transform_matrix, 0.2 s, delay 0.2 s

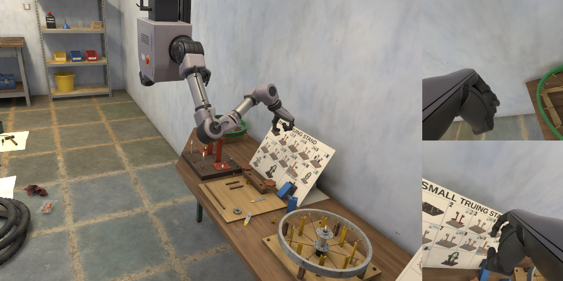R 440 -420 282, 0 0 -100, 93 -37 0, 10, tips 15 28 108, 22 64 110, 5 43 74, -11 40 66, -27 38 60. L 440 420 283, 0 0 -100, -93 -37 0, 0, tips 21 -44 81, 20 -47 125, 5 -44 74, -11 -40 66, -27 -38 60. Base. Camera -508 -1497 871, 43 80 -42, 89 -44 6
right matrix: 0.370 0.929 0.000 0.440 0.929 -0.370 0.001 -0.420 0.001 0.000 -1.000 0.282; gripper: 0.010; thumb: 0.015 0.028 0.108; index: 0.022 0.064 0.110; middle: 0.005 0.043 0.074; ring: -0.011 0.040 0.066; little: -0.027 0.038 0.060
left matrix: 0.372 -0.928 0.004 0.440 -0.928 -0.372 -0.001 0.420 0.003 -0.004 -1.000 0.283; gripper: 0.000; thumb: 0.021 -0.044 0.081; index: 0.020 -0.047 0.125; middle: 0.005 -0.044 0.074; ring: -0.011 -0.040 0.066; little: -0.027 -0.038 0.060
base: 0.000 0.000 0.000

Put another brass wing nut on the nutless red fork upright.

right matrix: 0.462 0.887 0.001 0.415 0.887 -0.462 0.001 -0.451 0.002 0.000 -1.000 0.252; gripper: 0.006; thumb: 0.016 0.032 0.107; index: 0.022 0.059 0.108; ring: -0.011 0.040 0.065; little: -0.027 0.038 0.059
left matrix: 0.370 -0.929 0.003 0.440 -0.929 -0.370 -0.002 0.420 0.003 -0.002 -1.000 0.282; index: 0.020 -0.048 0.125; middle: 0.005 -0.043 0.075; little: -0.027 -0.037 0.060
